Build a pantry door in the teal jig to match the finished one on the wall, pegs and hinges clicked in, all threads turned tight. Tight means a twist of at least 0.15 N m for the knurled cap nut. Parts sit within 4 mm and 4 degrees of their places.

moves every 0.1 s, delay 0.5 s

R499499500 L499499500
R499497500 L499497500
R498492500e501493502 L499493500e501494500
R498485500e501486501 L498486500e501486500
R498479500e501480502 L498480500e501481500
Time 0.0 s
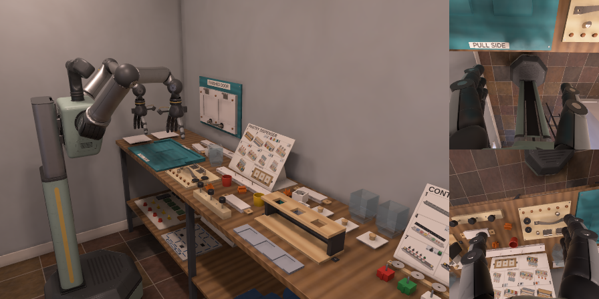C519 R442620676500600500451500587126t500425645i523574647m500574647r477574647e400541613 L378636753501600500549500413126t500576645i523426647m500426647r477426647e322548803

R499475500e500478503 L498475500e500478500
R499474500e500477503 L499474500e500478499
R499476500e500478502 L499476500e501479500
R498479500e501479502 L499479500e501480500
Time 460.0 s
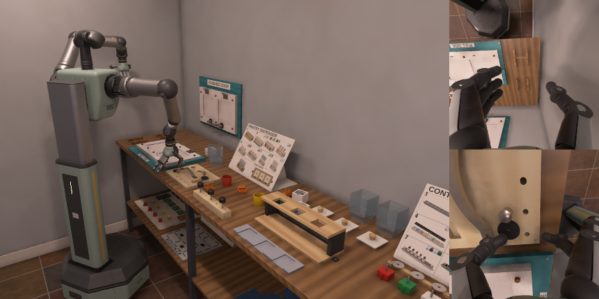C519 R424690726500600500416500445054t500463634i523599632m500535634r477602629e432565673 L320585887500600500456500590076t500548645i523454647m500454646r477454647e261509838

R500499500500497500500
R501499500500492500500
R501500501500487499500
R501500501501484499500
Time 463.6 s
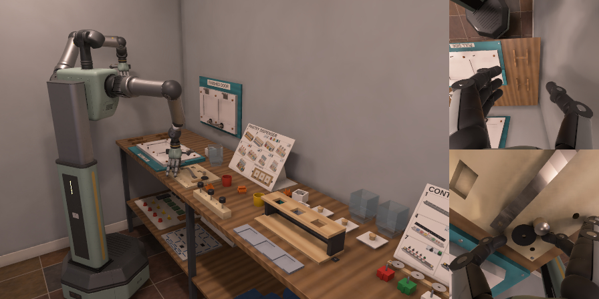C519 R430694729500600500483500401054t500463633i523599632m500535634r477602629e436566678 L320585887500600500456500590076t500548645i523454647m500454646r477454647e261509838

Rt500502501m500495500
Rt500505501m500495500
Rt500506501m500495500
Rt500505500m500495500
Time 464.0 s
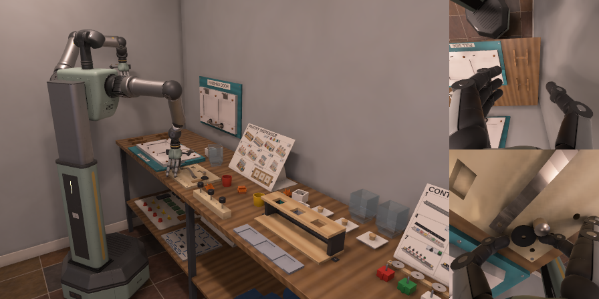C519 R430695729500600500483500401043t500469628i523599632m500529631r477602629e436567679 L320585887500600500456500590076t500548645i523454647m500454646r477454647e261509838

Rt500501499i500503497m500497499
Rt500502498i500501499m500493497r500497503
Ri500497502r500494505
Rt500504498i500496503m500493497r500494505
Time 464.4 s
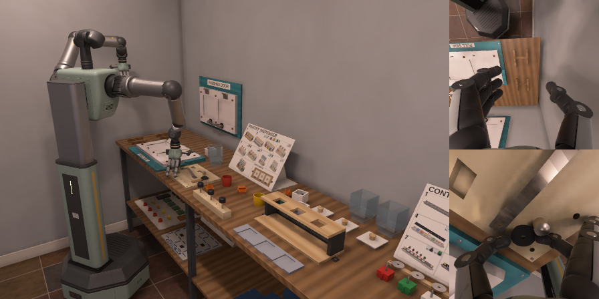C519 R430695729500600500483500401035t500471629i523599632m500524631r477602629e436567679 L320585887500600500456500590076t500548645i523454647m500454646r477454647e261509838

Ri500496503r500494505
Ri500496503r500494505
Rr500494505
Rr500496503
hold
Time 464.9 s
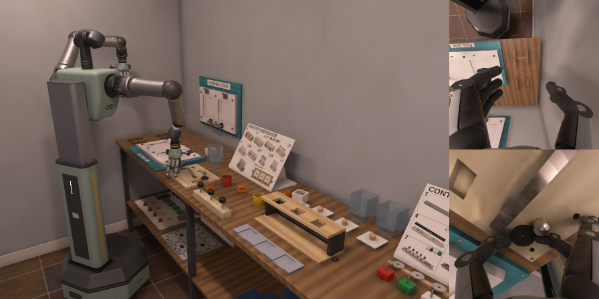C519 R430695729500600500483500401035t500471629i523596635m500523631r477598633e436567679 L320585887500600500456500590076t500548645i523454647m500454646r477454647e261509838

hold
hold
R499498500
R499496500
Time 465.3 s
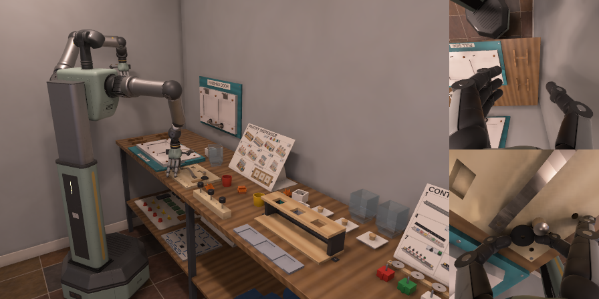C519 R430695729500600499483499401035t500471629i523594636m500523631r477591639e436567679 L320585887500600500456500590076t500548645i523454647m500454646r477454647e261509838

R499494500
R499493500
R499491500
R499490499
R499490499
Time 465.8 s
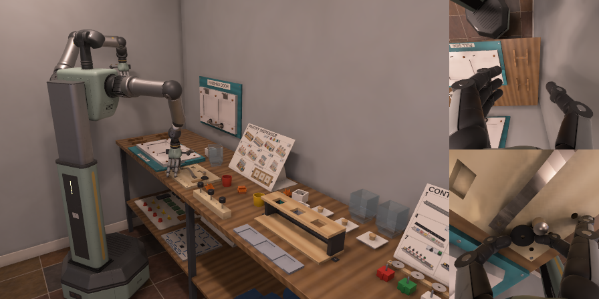C519 R430694729500600499483499401035t500471629i523592638m500523631r477591639e436566678 L320585887500600500456500590076t500548645i523454647m500454646r477454647e261509838

R499490500
R498490500
R499490500
R499490499
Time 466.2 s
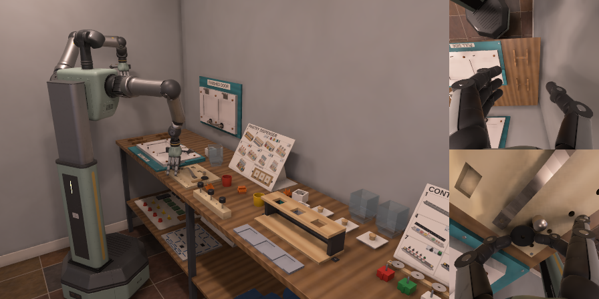C519 R430691729500600500483500401035t500471629i523589640m500523631r477591639e434565676 L320585887500600500456500590076t500548645i523454647m500454646r477454647e261509838

R499492499
hold
hold
hold
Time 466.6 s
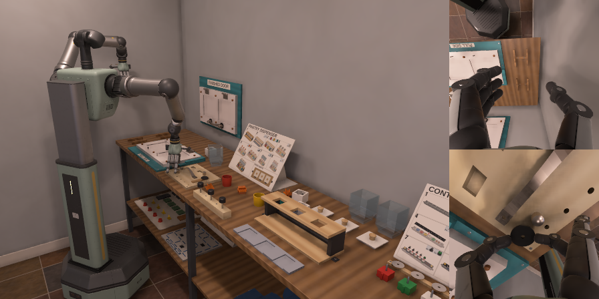C519 R430687729500600500483500401035t500471629i523589640m500523631r477591639e433563674 L320585887500600500456500590076t500548645i523454647m500454646r477454647e261509838

hold
R498499499
hold
R498499500
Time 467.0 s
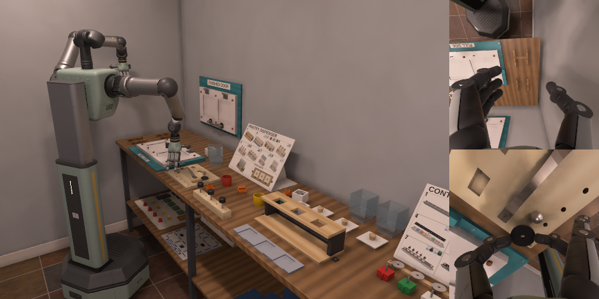C519 R430685729500600500483500401035t500471629i523589640m500523631r477591639e432563673 L320585887500600500456500590076t500548645i523454647m500454646r477454647e261509838

hold
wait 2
Rt500506498i500501499m500491497
R498498500m500491496r500499501
R497491501t500507497i500501500m500490496
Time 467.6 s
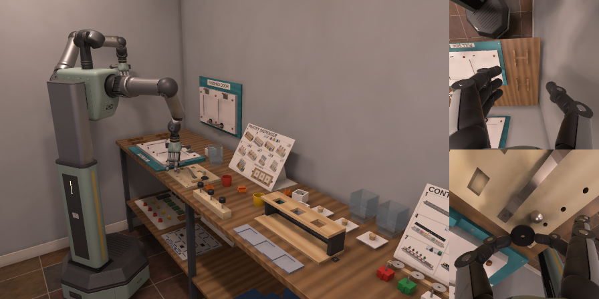C519 R430685729500600500483500401035t500471629i523589640m500523631r477591639e432563673 L320585887500600500456500590076t500548645i523454647m500454646r477454647e261509838

R494484504e496500495
R487485515r500499501
R479490525500502499500i500500499
R472494533500503500500i500497502
R468496537500502500500i500496502
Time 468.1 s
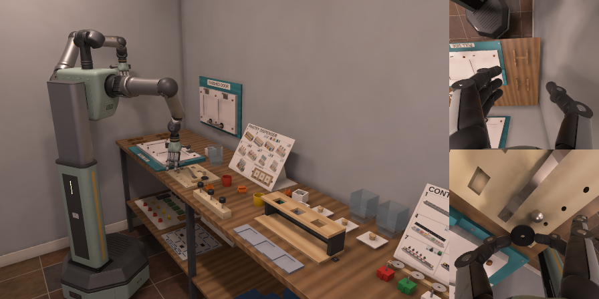C519 R430685729500600500483500401035t500471629i523587641m500523631r477590639e432563673 L320585887500600500456500590076t500548645i523454647m500454646r477454647e261509838

R467497539500502500500i500494503
R467498538500503500500i500497502
R467497538500503500500i500497502
R466497539500502500500i500497501
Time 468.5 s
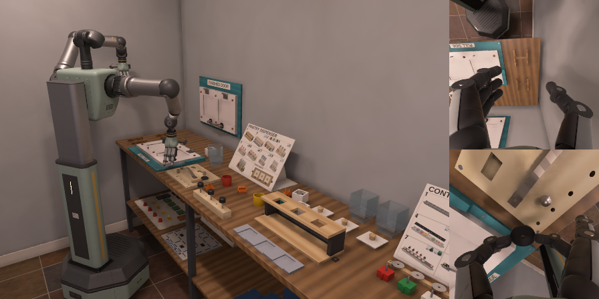C519 R423679737500600500482500402035t500471629i523588640m500523631r477589640e434564675 L320585887500600500456500590076t500548645i523454647m500454646r477454647e261509838

R467497539500503500500i500499500e512519571
R468498538500503500500e504514574
R468498538500503500500i500498501e497510575
R468499536500503500500e493501573
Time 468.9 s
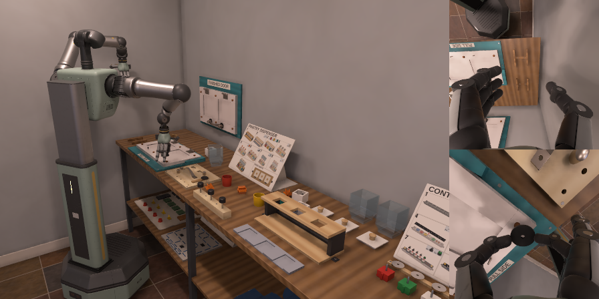C519 R408678757500600500478500403035t500471629i523584643m500523631r477587641e447576703 L320585887500600500456500590076t500548645i523454647m500454646r477454647e261509838

R472502531e490492565
R479506523500501500500e488491550
R488510512500501500500e492497528
R495512504e496505510
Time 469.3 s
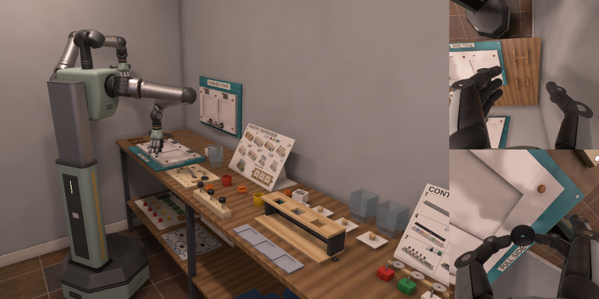C519 R396678772500600501474501403035t500471629i523582643m500523631r477587641e450582726 L320585887500600500456500590076t500548645i523454647m500454646r477454647e261509838

R499508500
hold
hold
hold
